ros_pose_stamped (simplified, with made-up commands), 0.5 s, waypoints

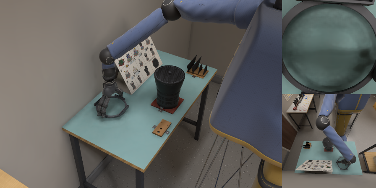R 844 -101 794, 0 0 -100, 1 100 0, 152, tips 0 -105 168, 15 105 168, -15 105 168. Base. Camera -36 996 2070, 40 -65 -65, -85 -52 0
pose: {position: {x: 0.8439, y: -0.1012, z: 0.7940}, orientation: {x: 0.003, y: 1.000, z: -0.001, w: 0.002}}
gripper: {position: 0.1523}
thumb: {thumb_x: 0.0000, thumb_y: -0.1052, thumb_z: 0.1680}
index: {index_x: 0.0152, index_y: 0.1050, index_z: 0.1684}
middle: {middle_x: -0.0152, middle_y: 0.1049, middle_z: 0.1684}
base: {forward: 0.0000, left: 0.0000, turn_left: 0.000}

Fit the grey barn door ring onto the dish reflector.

pose: {position: {x: 0.7670, y: -0.1258, z: 0.9051}, orientation: {x: 0.003, y: 1.000, z: 0.000, w: 0.001}}
thumb: {thumb_x: 0.0000, thumb_y: -0.0724, thumb_z: 0.1805}
index: {index_x: 0.0152, index_y: 0.0804, index_z: 0.1786}
middle: {middle_x: -0.0152, middle_y: 0.0801, middle_z: 0.1782}
base: {forward: 0.0001, left: 0.0000, turn_left: 0.000}
